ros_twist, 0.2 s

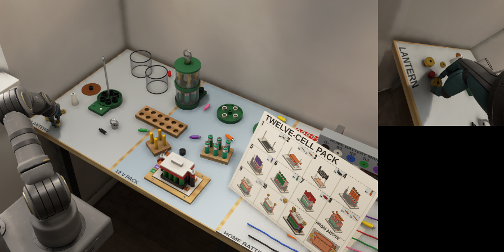R 426 424 844, 0 0 -100, 87 50 0, 12, tips 13 21 104, 13 54 105, 5 37 53. Base. Camera -319 -709 2029, 60 40 -69, 56 -83 0

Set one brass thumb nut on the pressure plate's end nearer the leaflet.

twist: {linear: {x: -0.001, y: -0.043, z: 0.203}, angular: {x: -0.01, y: 0.00, z: 0.04}}
gripper: {position: 0.000}
thumb: {thumb_x: 0.000, thumb_y: 0.000, thumb_z: 0.000}
index: {index_x: 0.000, index_y: 0.000, index_z: 0.000}
middle: {middle_x: 0.000, middle_y: 0.000, middle_z: 0.000}
cmd_vel: {linear: {x: 0.000, y: 0.000}, angular: {z: 0.00}}
